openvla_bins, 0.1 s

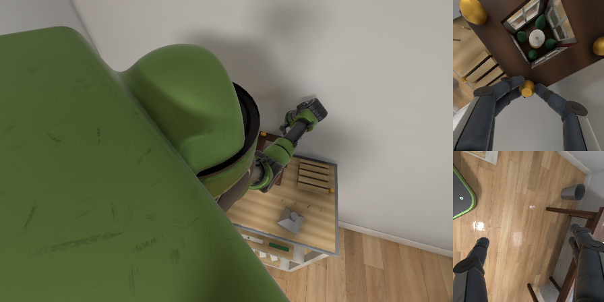R 405 717 578, 43 51 75, 90 -28 -33, 126, tips 0 -75 146, 12 74 147, -12 74 147. L 297 -60 1004, 2 62 79, -54 -66 53, 17, tips 0 18 145, 12 -15 146, -12 -18 147. Base. Head 68 55. Camera 998, 0 -58 -82

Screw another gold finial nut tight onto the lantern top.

128 128 128 128 128 128 255 128 128 128 128 128 128 128 128 128 128 129 128 129 156 165 4 128 128 128 128 128 128 128 129 127 128 128 128 128 128
